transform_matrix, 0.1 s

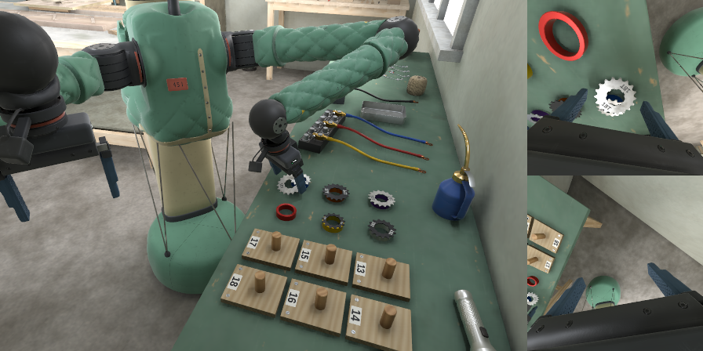R 800 -371 242, 0 0 -100, 0 -100 0, 110. L 650 103 33, -6 35 -94, -99 -15 1, 94. Camera 1276 -301 562, -73 38 -57, 46 89 1
right matrix: 1.000 -0.001 -0.002 0.800 -0.001 -1.000 0.000 -0.371 -0.002 0.000 -1.000 0.242; gripper: 0.110
left matrix: 0.136 -0.989 -0.059 0.650 -0.925 -0.148 0.349 0.103 -0.354 0.007 -0.935 0.033; gripper: 0.094

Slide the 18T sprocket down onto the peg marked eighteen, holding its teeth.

right matrix: 1.000 0.000 -0.001 0.800 0.000 -1.000 0.000 -0.372 -0.001 0.000 -1.000 0.242
left matrix: 0.129 -0.990 -0.053 0.649 -0.928 -0.139 0.345 0.106 -0.349 0.005 -0.937 0.026
